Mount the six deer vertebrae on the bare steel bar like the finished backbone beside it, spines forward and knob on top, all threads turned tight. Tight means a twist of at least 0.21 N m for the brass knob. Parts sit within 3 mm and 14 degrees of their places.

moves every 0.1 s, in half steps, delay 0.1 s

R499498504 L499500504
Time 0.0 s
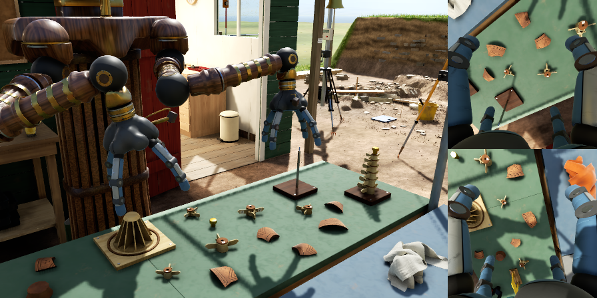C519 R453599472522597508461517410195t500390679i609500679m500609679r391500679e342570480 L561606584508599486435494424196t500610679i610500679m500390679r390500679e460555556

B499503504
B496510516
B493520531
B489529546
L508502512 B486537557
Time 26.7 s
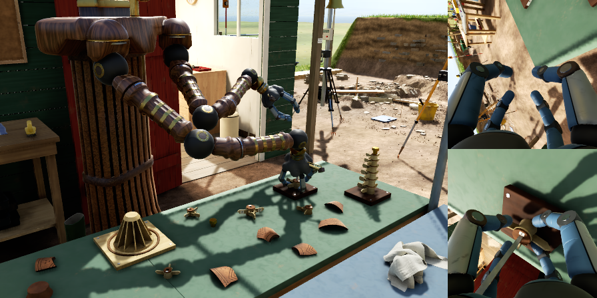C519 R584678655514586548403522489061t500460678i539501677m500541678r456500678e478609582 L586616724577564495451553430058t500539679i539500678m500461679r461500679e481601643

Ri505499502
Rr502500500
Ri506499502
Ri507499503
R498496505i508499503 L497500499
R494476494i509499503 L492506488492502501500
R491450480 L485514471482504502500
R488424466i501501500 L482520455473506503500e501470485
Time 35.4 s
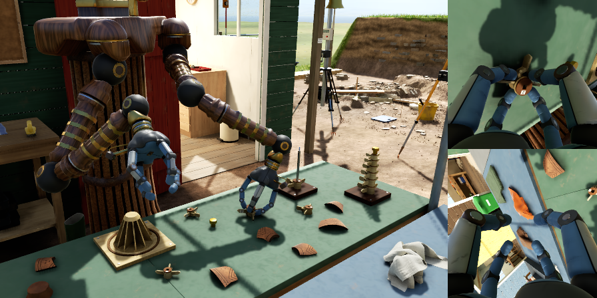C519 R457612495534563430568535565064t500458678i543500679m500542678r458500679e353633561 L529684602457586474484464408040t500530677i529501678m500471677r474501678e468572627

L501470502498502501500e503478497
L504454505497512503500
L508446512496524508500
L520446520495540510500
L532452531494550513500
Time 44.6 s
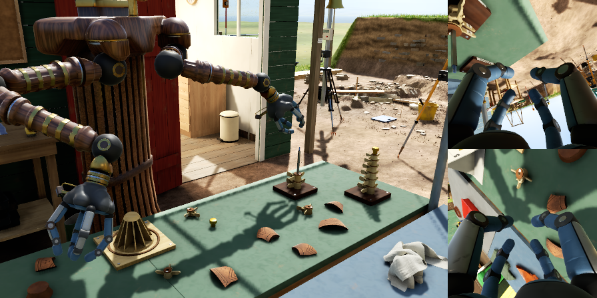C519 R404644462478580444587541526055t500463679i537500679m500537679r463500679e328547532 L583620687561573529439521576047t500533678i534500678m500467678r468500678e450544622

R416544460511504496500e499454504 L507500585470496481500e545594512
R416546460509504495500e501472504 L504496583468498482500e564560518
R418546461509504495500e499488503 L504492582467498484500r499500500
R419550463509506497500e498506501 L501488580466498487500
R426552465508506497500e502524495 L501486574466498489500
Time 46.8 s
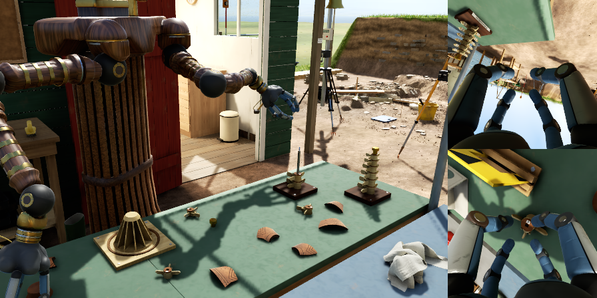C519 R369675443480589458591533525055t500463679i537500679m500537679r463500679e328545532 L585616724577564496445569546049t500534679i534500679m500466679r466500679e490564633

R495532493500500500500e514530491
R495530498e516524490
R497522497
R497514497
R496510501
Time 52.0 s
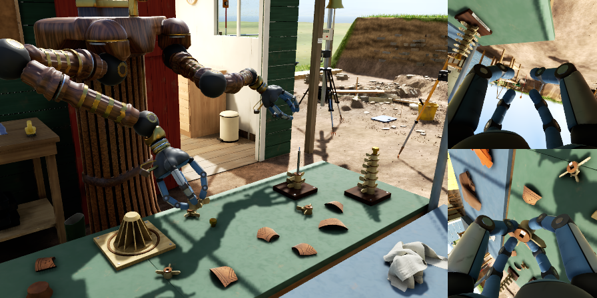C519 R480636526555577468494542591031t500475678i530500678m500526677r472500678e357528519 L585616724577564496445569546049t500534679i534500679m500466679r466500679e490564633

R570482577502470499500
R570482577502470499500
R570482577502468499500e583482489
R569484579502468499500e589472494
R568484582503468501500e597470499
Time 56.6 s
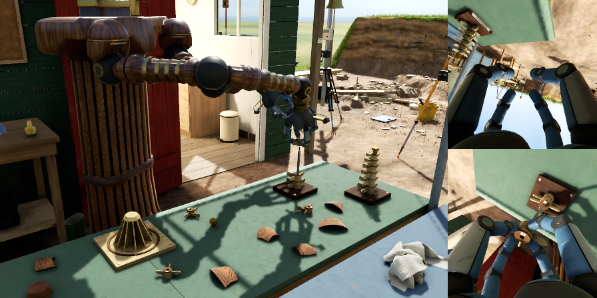C519 R585628655513589544404522483031t500477677i529500677m500528678r470499678e490544567 L586616724577564496445569546049t500534679i534500679m500466679r466500679e489563633

R497498503501504508500t501504498i491501496
R497498503501504508500t501504498
R496504501503504508500t501504498m496488494
R498510501502504506500t501504498r512505494
R498514501t501504498
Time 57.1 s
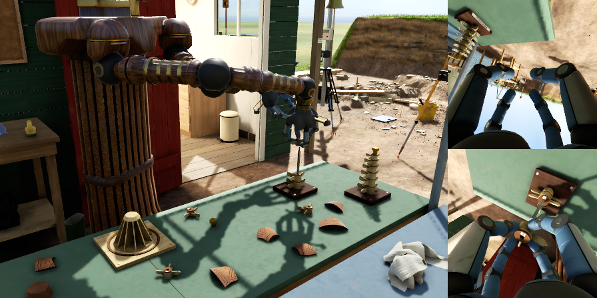C519 R584629655507589546402514487031t500477677i529500677m500528678r470499678e492545570 L586616724577564495445569546049t500534679i534500679m500466679r466500679e489563633

R498516501t501503499i493500497m497490495r510504495
R498518501t501501499i495500498m499491496r507501497
R496518501t501502499m501492496r502499500
R496518501t501503499i496501499
R496518501500500500500t501503499r501500500
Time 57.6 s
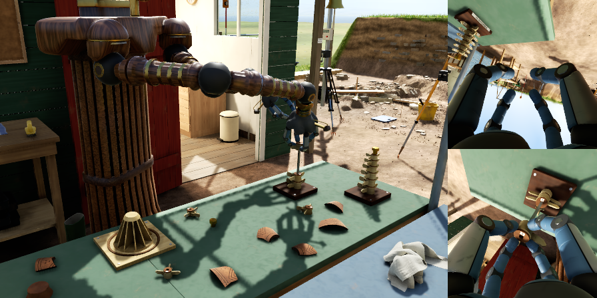C519 R584634655507589546402514488031t500476678i528500677m497526677r474502676e492548570 L586616724577564495445569546049t500534679i534500679m500466679r466500679e489563633

R497516503t501504499m502493497
R497520503t501505498i495501499m503492497r503500499
R498528505t501506497i493502497m502491496r504500498
R498540505t501506497i491502497m502489495r506499498
R498556505t501506497
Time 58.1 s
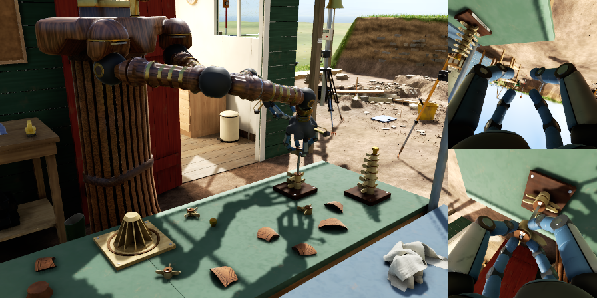C519 R584640655506589546402513488030t500476678i528500677m498526677r474502676e492552571 L586616724577564495445569546049t500534679i534500679m500466679r466500679e489564633

R498572505t501506497i491502496m503489494r504498498
R498576505t501506497
R498566505t501506497
R496550506
R496534506
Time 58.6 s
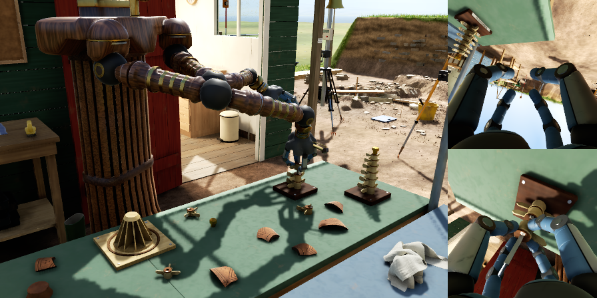C519 R584658655506589546402513488030t500476678i528500677m498526677r475501676e493562574 L586616724577564496445569546049t500534679i534500679m500466679r466500679e489563633

R498520505t500503498i495501498m502495498r502499499
Rt500501500i500501500m500500501r500501500
Rt500499500i501500500m500501500r499500500
Rt500498500i501500500m500502500r498500500
Rt500498500i502500500m500502500r497500501
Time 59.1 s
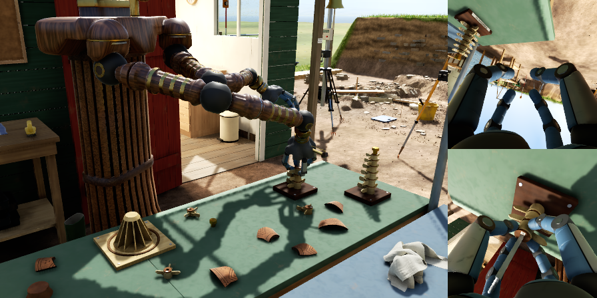C519 R584661655506589546402513488032t500475678i529500678m498527677r474502676e493565575 L586616724577564496445569546049t500534679i534500679m500466679r466500679e489563633

Rt500497500i503500500m500503500r496500501
R497500503t500489500i510500500m500511501r486499502
Rt500488501i512500501m501513501r482498503
Ri508500501m501509501r483498503
Ri502500501m501503501r495499502
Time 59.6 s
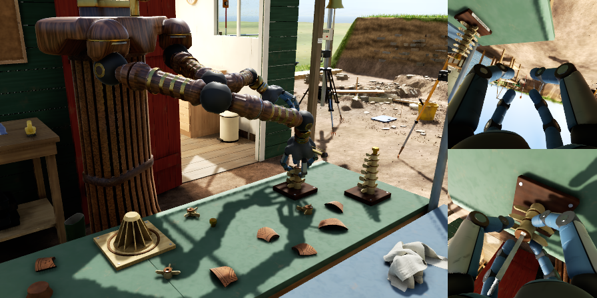C519 R584662656506589546402513488055t500463678i540500678m499538678r461500678e493565575 L586616724577564496445569546049t500534679i534500679m500466679r466500679e489564633

Ri498500500r502500500
Rt500499500i498500500r504500500
hold
hold
R497476491 L501500525510504499500e517516513
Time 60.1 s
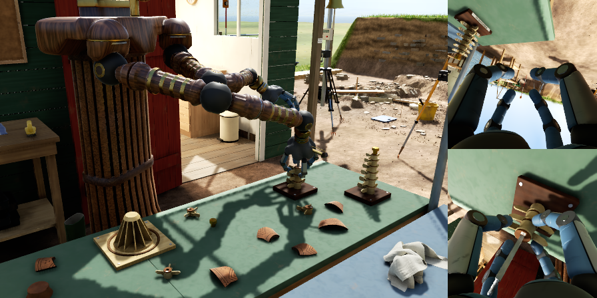C519 R584662656507589546402513488059t500461679i539500679m500539679r461500679e493565575 L586616724577564495445569546049t500534679i534500679m500466679r466500679e489563633

R494452479 L504502554521508499500
R495430468 L507502578530510500500
R493418462 L505502592535512502500e547576547
R492414458501500497500 L500500600537512502500e549570553
R491424457503500490500 L489498600535512502500e542572553
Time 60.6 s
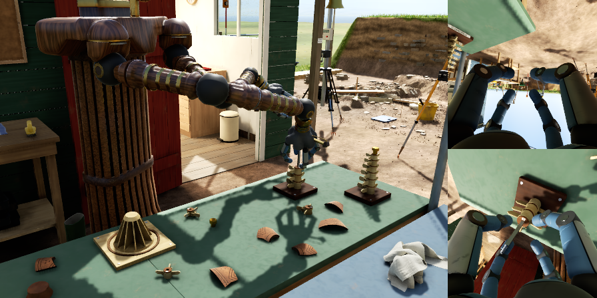C519 R583646648507589546402514488059t500461679i539500679m500539679r460500679e490557568 L588617743576565505449555566049t500534679i534500679m500466679r466500679e498576641

R491468446505502473500 L479496597536512504500e535576557
R490514438503504456500t500503500i498500500m500498500r503500500 L474494592536510504500e527572558
R490542442496506453500t500502499i497500499m500497499r504500499 L475494579531510504500e523560551
R493552451488508455500t500505498i492500497m500492497r508500497e470474464 L479496565527508505500e514550546
R494548464483506466500t500503500i496500500m500496500r504500500e497452497 L486498550518504504500e507536531
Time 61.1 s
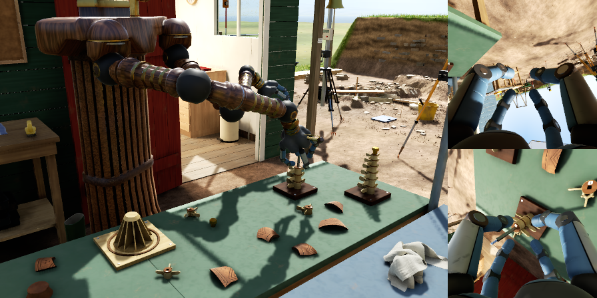C519 R582645633537582543411545491055t500463678i537500678m500537678r463500678e477551548 L583616768574565517456529585049t500534679i534500679m500466679r466500679e509595657

R495532474481504477500t500501500i499500500m500499500r502500500e511454513 L494500530509502501500e502520516
R497524480481506483500t500503499i496500499m500496499r505500499e512476515 L495500517504502501500e501510508
R494524479480506486500t500499501i502500501m500501501r499500501e503516501 L495500510504502501500e499508504
R496526470474506486500t500502500i497500499m500497499r503500499e494550489 L496498508504500501500
R497530456460508489500t500497501i503500501m500503501r497500501e503550501 Le497502497
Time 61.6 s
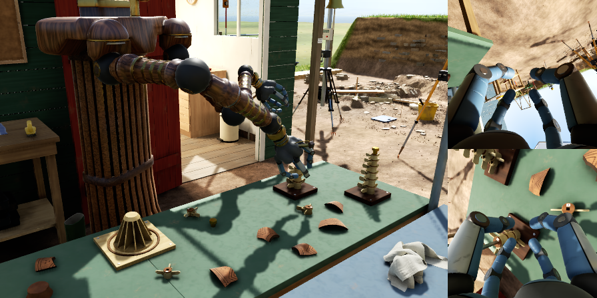C519 R582654625554580526421559485048t500466678i533500678m500533678r468500678e476543548 L581617775574564521457520588049t500534679i534500679m500466679r466500679e510601663

R498534448451510494500t500502499i497500499m500497499r504500499e525522529
R500540447446510504500t500500501i502500502m500501502r498500502
R502544453450508516500t500502500i499500500m500499500r501500500
R504546463459506523500t500505499i494500498m500494498r506500498
R505544473470504523500t500499500i500500501m500501500r498500500
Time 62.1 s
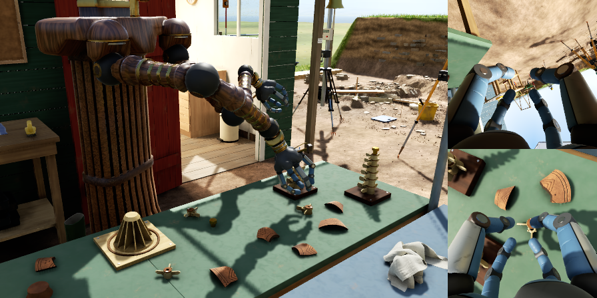C519 R583665610552585488417546467046t500467678i533500678m500532678r468500678e483548556 L581616775573564521457520588049t500534679i534500679m500466679r466500679e510601663

R505534485484504514500t500498501
R502520495i504500502
R497508497498500501500
L496496499
hold
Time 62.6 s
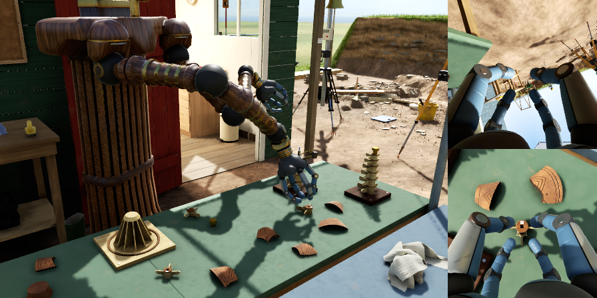C519 R583672607544587478413535465048t500466679i534500679m500533678r467500678e489550565 L581616775573564521457520588049t500534679i534500679m500466679r466500679e511601663

hold
hold
R498498501
L497496497
hold
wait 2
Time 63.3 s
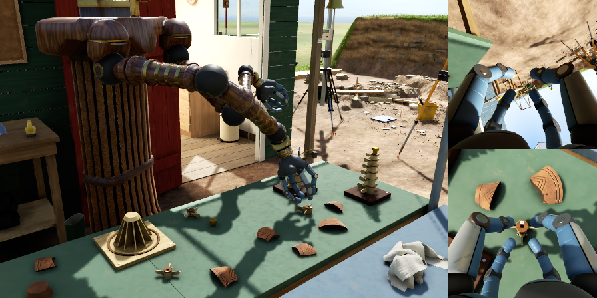C519 R584672607544587478413535465048t500466679i534500679m500534678r466500678e489550566 L581616775573564521457520588049t500534679i534500679m500466679r466500679e510601662

R504514499
R508530497500502500500
R508538497
R507534495
R507530495e501540508
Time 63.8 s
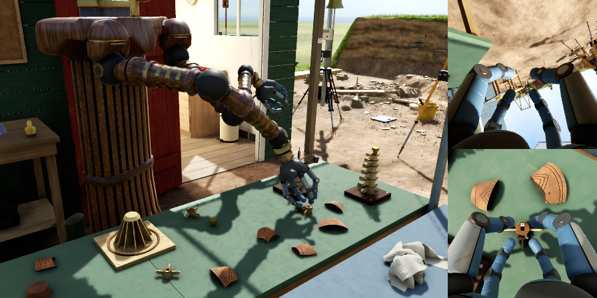C519 R585678606543587478413534465048t500466679i534500679m500534678r466500678e490555567 L581616775573564521457520588049t500534679i534500679m500466679r466500679e510601662

R505524496e496548501
R503518497e496538501
R501510496e499524503
R500502500
hold
